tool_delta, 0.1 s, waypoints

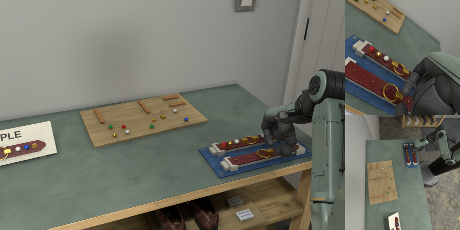R 272 503 729, 0 100 0, -26 0 97, 7, tips 22 37 129, 24 75 131, 8 52 89, -13 48 79. Base. Camera 1393, 0 48 88, 100 1 0

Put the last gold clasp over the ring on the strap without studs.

R503504496500500506501t500499499i500500501m500500500r500500499 B500500501
